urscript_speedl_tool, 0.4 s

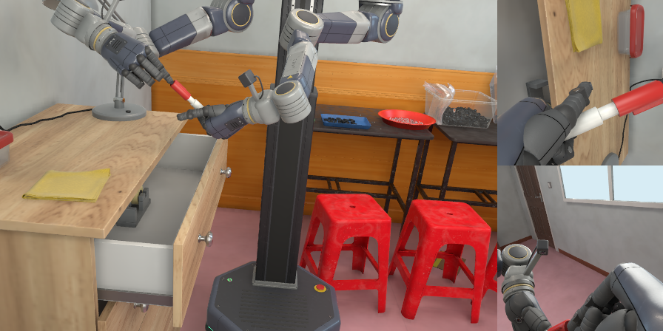R -156 199 975, 70 67 25, 45 -14 -88, 0, tips 21 44 80, 18 46 124, 6 44 74, -10 40 66, -22 39 59. L -100 272 1058, -63 -12 77, 57 -75 34, 0, tips 65 -96 80, 22 -42 58, 5 -42 52, -12 -42 50, -29 -43 49. Camera 1371, 2 36 93, 100 -6 0

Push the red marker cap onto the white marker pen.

speedl(in_tool([0.001, -0.001, 0.008, 0.00, 0.00, 0.00]), a=5) # right
rq_move(255) # right
set_thumb([0.000, 0.000, 0.000]) # right
set_index([0.000, 0.000, 0.000]) # right
set_middle([0.000, 0.000, 0.000]) # right
set_ring([0.000, 0.000, 0.000]) # right
set_little([0.000, 0.000, 0.000]) # right
speedl(in_tool([0.000, 0.000, 0.000, 0.00, 0.00, 0.00]), a=5) # left
rq_move(255) # left
set_thumb([0.000, 0.000, 0.000]) # left
set_index([0.000, 0.000, 0.000]) # left
set_middle([0.000, 0.000, 0.000]) # left
set_ring([0.000, 0.000, 0.000]) # left
set_little([0.000, 0.000, 0.000]) # left
